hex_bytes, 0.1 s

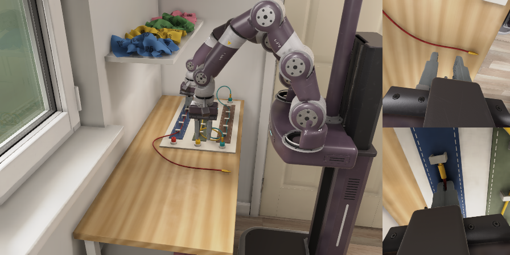R -15 688 1559, -13 99 3, 98 13 -17, 4. L 43 584 1080, 0 100 0, 99 0 -16, 30. Base. Camera 713, 0 46 89, 100 0 0

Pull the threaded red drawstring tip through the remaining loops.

8A97FC7FC800800800FFF800800800800800800AF5800800800
